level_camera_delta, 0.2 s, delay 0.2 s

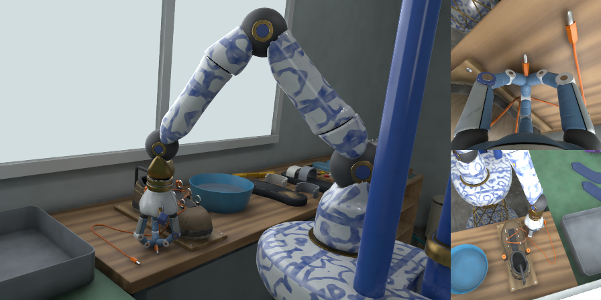R -130 426 856, -2 100 7, -97 -3 25, 0, tips 0 -8 133, 7 5 133, -6 3 131. Base. Camera 431, 2 20 98, 100 -9 0

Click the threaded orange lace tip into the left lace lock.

R485441515507493504500t500506496i491494494m506497495 B500500500
